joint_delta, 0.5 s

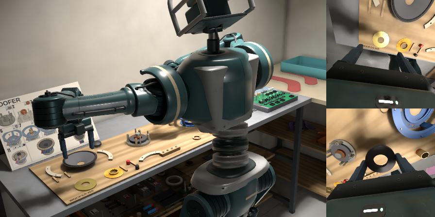R joints 96 40 -109 104 -88 74 -100, 445 -166 133, -1 0 -100, -29 -96 0, 81. L joints 115 79 -125 120 -91 79 -141, 363 359 156, 0 0 -100, 0 -100 0, 96. Torso joints 446. Base. Camera -816 885 776, 73 -58 -36, -63 -77 -6

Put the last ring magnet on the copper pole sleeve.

R433252537252513501363490 L500501500500500500500500 B500500500
